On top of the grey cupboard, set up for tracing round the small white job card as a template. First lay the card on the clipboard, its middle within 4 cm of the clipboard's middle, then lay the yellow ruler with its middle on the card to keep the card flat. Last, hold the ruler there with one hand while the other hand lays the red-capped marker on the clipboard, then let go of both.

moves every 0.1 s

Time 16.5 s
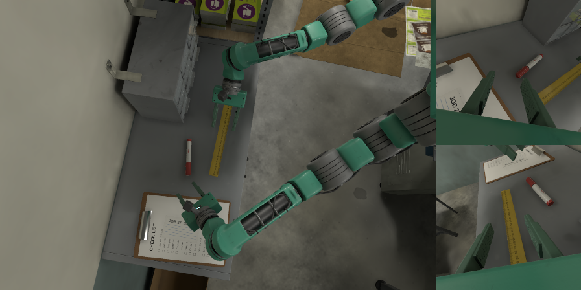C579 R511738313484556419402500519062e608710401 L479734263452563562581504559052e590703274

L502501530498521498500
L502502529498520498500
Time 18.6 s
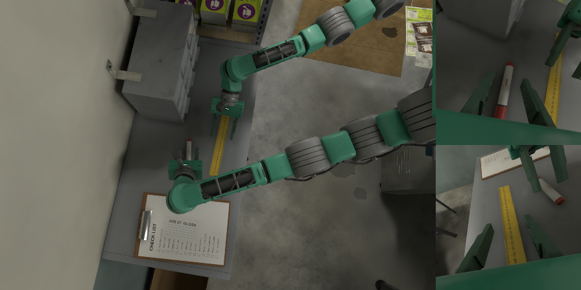C579 R509747306484556419402500519062e605708398 L480748298499568573600500501052e569690281

R500512498 L500511502
R500506499 L500506501
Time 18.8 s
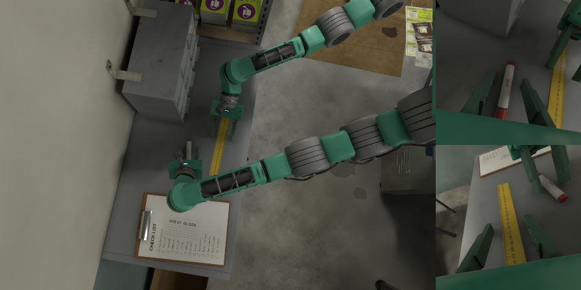C579 R509750306484556419402500519062e605708397 L480750299499568573600500501052e569690281

hold
L500502500
R500502500500500500490 L500502500500500500490
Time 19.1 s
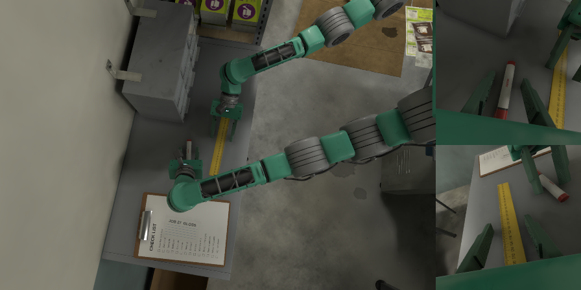C579 R509750306484556418402500519062e605708397 L480751299499568573600500501052e569690281

R500502500500500500490 L500502500500500500490
R500502500501500500490 L500502500500500500460
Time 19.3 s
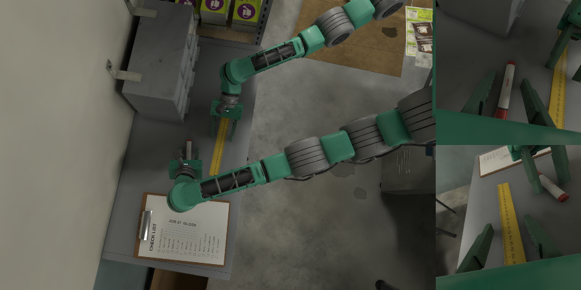C579 R509750306484556418402500519062e605708397 L480751299499568573600500501051e568690281

L500502500500500500460
R500502500501500500469 L500502500500500500461
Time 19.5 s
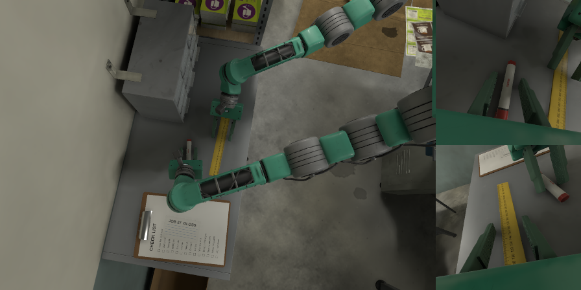C579 R509750306484556419402500519053e605708397 L479751299499568574600500501042e568690281

hold
hold
